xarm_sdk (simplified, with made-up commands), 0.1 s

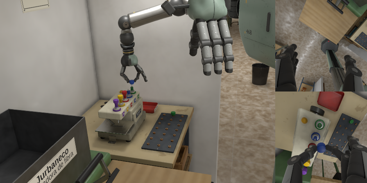R 513 -585 275, -3 1 -100, -100 7 3, 20, tips 0 -19 144, 23 77 145, 0 18 146, -23 77 145. L 443 300 624, 0 0 -100, 0 -100 0, 126, tips 0 76 145, 23 -74 147, 0 -74 147, -23 -74 147. Base. Camera 679 895 803, -12 -92 -37, -99 16 -7
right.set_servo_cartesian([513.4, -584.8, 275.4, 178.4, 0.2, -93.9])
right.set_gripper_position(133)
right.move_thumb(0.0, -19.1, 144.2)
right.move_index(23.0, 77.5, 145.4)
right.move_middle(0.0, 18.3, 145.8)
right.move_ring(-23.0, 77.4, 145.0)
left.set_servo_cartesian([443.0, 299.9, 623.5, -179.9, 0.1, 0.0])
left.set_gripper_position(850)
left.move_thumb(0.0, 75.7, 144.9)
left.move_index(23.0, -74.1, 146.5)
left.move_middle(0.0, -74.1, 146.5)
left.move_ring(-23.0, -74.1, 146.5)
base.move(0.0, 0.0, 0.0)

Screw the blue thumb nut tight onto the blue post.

right.set_servo_cartesian([530.5, -588.3, 275.4, 178.8, -0.1, -89.3])
right.set_gripper_position(32)
right.move_thumb(0.0, -4.7, 138.8)
right.move_index(23.0, 77.4, 145.5)
right.move_middle(0.0, -2.9, 137.4)
right.move_ring(-23.0, 77.1, 145.2)
left.set_servo_cartesian([443.2, 300.3, 623.4, -180.0, 0.0, 0.0])
base.move(0.0, 0.1, 0.0)
